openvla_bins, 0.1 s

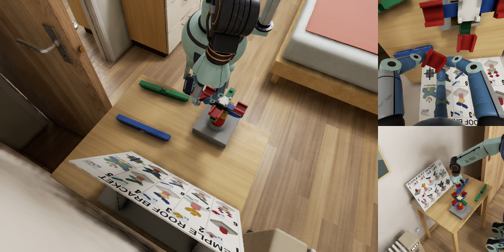R 36 -80 599, -20 54 82, 36 82 -45, 30, tips 0 -37 147, 14 8 147, -13 8 147. Camera 709, 5 -50 -87

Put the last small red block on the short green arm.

147 120 128 129 117 108 26 128 128 128 128 128 128 128 128 128
